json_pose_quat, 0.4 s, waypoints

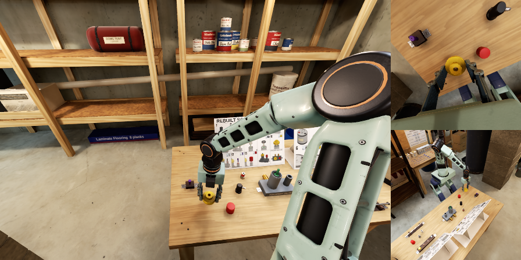R 394 38 94, 0 0 -100, -22 -97 0, 55. Base. Camera 8 128 696, 83 -7 -56, -8 -100 0
{"arm": {"position": [0.394, 0.038, 0.094], "rotation": [0.000, -0.994, 0.112, -0.002], "gripper": 0.055}, "base": [0.000, 0.000, 0.000]}

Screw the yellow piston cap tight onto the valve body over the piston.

{"arm": {"position": [0.419, -0.094, 0.144], "rotation": [-0.002, -0.990, 0.143, 0.000], "gripper": 0.046}}
